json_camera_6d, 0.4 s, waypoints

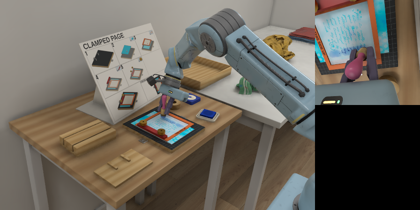R 15 14 1135, -33 94 10, -76 -33 56, 19. Camera 1383, 5 -89 -46
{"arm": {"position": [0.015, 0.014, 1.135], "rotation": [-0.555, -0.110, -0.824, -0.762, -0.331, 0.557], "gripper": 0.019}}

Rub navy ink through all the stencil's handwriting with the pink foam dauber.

{"arm": {"position": [0.003, 0.019, 1.128], "rotation": [-0.554, -0.119, -0.824, -0.761, -0.330, 0.559], "gripper": 0.000}}
